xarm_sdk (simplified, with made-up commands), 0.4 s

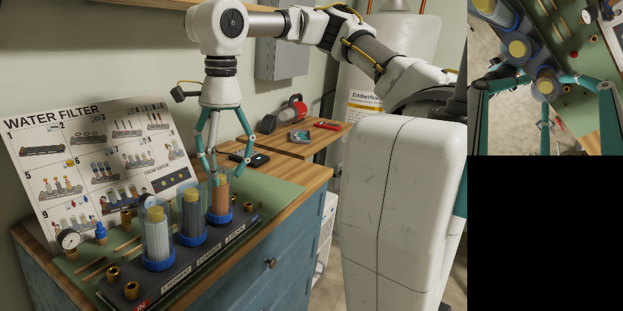R 383 -18 160, 0 0 -100, 55 -83 0, 59, tips 0 -36 199, 31 18 199, -31 18 200. Base. Camera -37 363 433, 66 -65 -38, -70 -71 2
arm.set_servo_cartesian([383.3, -18.0, 159.9, -179.7, 0.1, 33.5])
arm.set_gripper_position(289)
arm.move_thumb(0.0, -36.3, 199.3)
arm.move_index(31.1, 18.0, 199.2)
arm.move_middle(-31.0, 18.2, 199.8)
base.move(0.0, 0.0, 0.0)

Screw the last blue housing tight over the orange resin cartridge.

arm.set_servo_cartesian([383.4, -17.6, 160.5, -179.7, 0.0, 94.8])
arm.set_gripper_position(287)
arm.move_thumb(0.0, -35.7, 199.4)
arm.move_index(31.4, 18.2, 199.3)
arm.move_middle(-31.3, 19.0, 199.6)
base.move(0.0, -0.1, 0.0)
